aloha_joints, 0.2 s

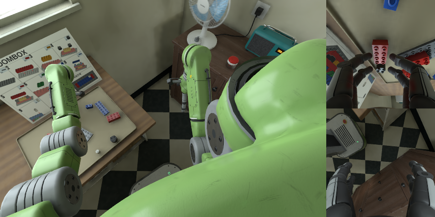R joints 27 -40 75 84 109 162 108, 359 -331 917, 3 1 -100, 89 -45 2, 126, tips 18 -74 147, 18 74 147, -18 74 147, -18 -74 147. L joints -10 44 1 49 115 117 142, 653 202 838, 5 43 -90, -99 13 1, 39, tips 18 27 146, 18 -27 146, -18 -27 146, -18 26 146. Torso joints 711. Base. Camera 87 -35 1538, 39 -25 -89, -54 -84 0
[-0.180, 0.762, 0.020, 0.858, 2.014, 2.039, 2.475, 0.31, 0.018, 0.027, 0.146, 0.018, -0.027, 0.146, -0.018, -0.027, 0.146, -0.018, 0.026, 0.146, 0.471, -0.704, 1.313, 1.472, 1.903, 2.834, 1.879, 1.00, 0.018, -0.074, 0.147, 0.018, 0.074, 0.147, -0.018, 0.074, 0.147, -0.018, -0.074, 0.147, 0.711, 0.000, 0.000, 0.000]

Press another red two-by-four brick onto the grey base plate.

[-0.180, 0.767, 0.013, 0.851, 2.024, 2.023, 2.488, 0.25, 0.018, 0.023, 0.146, 0.018, -0.023, 0.146, -0.018, -0.022, 0.146, -0.018, 0.021, 0.146, 0.471, -0.704, 1.313, 1.472, 1.903, 2.834, 1.879, 1.00, 0.018, -0.074, 0.147, 0.018, 0.074, 0.147, -0.018, 0.074, 0.147, -0.018, -0.074, 0.147, 0.711, 0.000, 0.000, 0.000]
